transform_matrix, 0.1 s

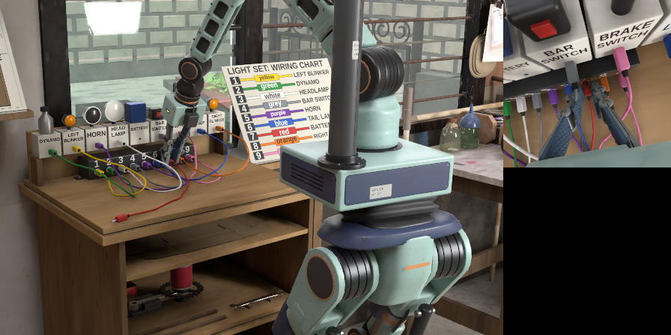R 616 201 53, 42 8 -90, 17 -98 -1, 19. Camera -1146 883 530, 85 -45 -26, -46 -89 1
matrix: 0.890 0.173 0.421 0.616 0.154 -0.985 0.079 0.201 0.428 -0.005 -0.904 0.053; gripper: 0.019

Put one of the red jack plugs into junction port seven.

matrix: 0.891 0.172 0.419 0.614 0.153 -0.985 0.080 0.201 0.427 -0.008 -0.904 0.056; gripper: 0.027
